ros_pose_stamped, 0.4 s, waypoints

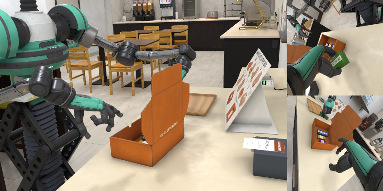R 448 -242 153, 9 15 -98, 57 80 17, 73, tips 15 17 124, 25 132 108, 6 77 126, -10 40 66, -22 39 59. L 526 194 102, 23 -13 -96, 53 85 1, 42, tips 15 -17 125, 24 -74 125, 6 -74 125, -10 -41 56, -22 -41 51. Base. Camera 943 -921 495, -43 86 -28, 90 43 -5
right_pose: {position: {x: 0.4480, y: -0.2425, z: 0.1530}, orientation: {x: 0.301, y: 0.950, z: 0.084, w: 0.022}}
right_gripper: {position: 0.0727}
right_thumb: {thumb_x: 0.0149, thumb_y: 0.0172, thumb_z: 0.1243}
right_index: {index_x: 0.0252, index_y: 0.1323, index_z: 0.1081}
right_middle: {middle_x: 0.0062, middle_y: 0.0774, middle_z: 0.1260}
right_ring: {ring_x: -0.0098, ring_y: 0.0404, ring_z: 0.0663}
right_little: {little_x: -0.0216, little_y: 0.0389, little_z: 0.0592}
left_pose: {position: {x: 0.5259, y: 0.1940, z: 0.1023}, orientation: {x: 0.271, y: 0.953, z: -0.033, w: 0.131}}
left_gripper: {position: 0.0423}
left_thumb: {thumb_x: 0.0155, thumb_y: -0.0168, thumb_z: 0.1245}
left_index: {index_x: 0.0239, index_y: -0.0742, index_z: 0.1255}
left_middle: {middle_x: 0.0064, middle_y: -0.0740, middle_z: 0.1251}
left_ring: {ring_x: -0.0096, ring_y: -0.0413, ring_z: 0.0564}
left_little: {little_x: -0.0216, little_y: -0.0411, little_z: 0.0514}
base: {forward: 0.0000, left: 0.0000, turn_left: 0.000}

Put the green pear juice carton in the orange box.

right_pose: {position: {x: 0.4474, y: -0.2421, z: 0.1530}, orientation: {x: 0.301, y: 0.950, z: 0.084, w: 0.022}}
right_gripper: {position: 0.0726}
right_thumb: {thumb_x: 0.0150, thumb_y: 0.0172, thumb_z: 0.1243}
right_index: {index_x: 0.0250, index_y: 0.1322, index_z: 0.1084}
right_middle: {middle_x: 0.0063, middle_y: 0.0776, middle_z: 0.1261}
right_ring: {ring_x: -0.0099, ring_y: 0.0406, ring_z: 0.0663}
right_little: {little_x: -0.0214, little_y: 0.0388, little_z: 0.0584}
left_pose: {position: {x: 0.5208, y: 0.1143, z: 0.1204}, orientation: {x: 0.162, y: 0.978, z: -0.021, w: 0.133}}
left_gripper: {position: 0.0284}
left_thumb: {thumb_x: 0.0161, thumb_y: -0.0297, thumb_z: 0.1227}
left_index: {index_x: 0.0235, index_y: -0.0668, index_z: 0.1244}
left_middle: {middle_x: 0.0061, middle_y: -0.0669, middle_z: 0.1233}
left_ring: {ring_x: -0.0106, ring_y: -0.0432, ring_z: 0.0556}
left_little: {little_x: -0.0216, little_y: -0.0421, little_z: 0.0505}
base: {forward: 0.0000, left: 0.0002, turn_left: 0.001}
